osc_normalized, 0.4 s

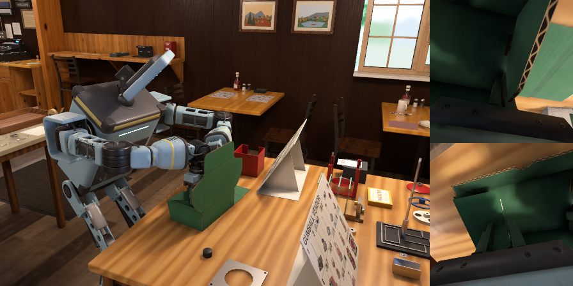R 544 -36 79, 1 -11 -99, -3 99 -11, 30. L 570 137 17, 32 0 -95, 0 100 0, 3. Base. Camera 1292 -989 759, -54 77 -34, 82 57 1

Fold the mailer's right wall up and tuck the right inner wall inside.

[0.065, -0.135, -0.127, -0.056, -0.333, 0.033, 0.89, 0.000, 0.000, 0.000, 0.000, 0.000, 0.000, 0.94, 0.000, 0.000, 0.000]
